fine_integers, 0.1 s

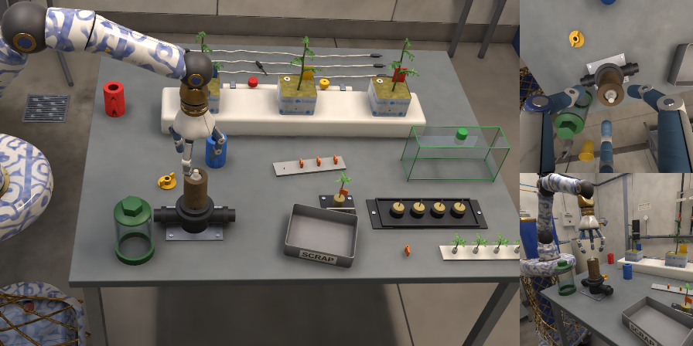R 561 -69 224, 0 0 -100, 61 -80 0, 70, tips 0 -43 147, 37 21 147, -37 22 147. Base. Camera 401 -1164 1326, 20 67 -72, 98 -19 9
56134,-6912,22396,-29752,-10038,-76,6990,0,-4296,14651,3705,2144,14675,-3717,2177,14655,0,0,0

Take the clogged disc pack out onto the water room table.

56679,-8199,20571,-29800,-10053,-92,7039,0,-4323,14714,3762,2213,14689,-3758,2211,14715,-6,-4,0
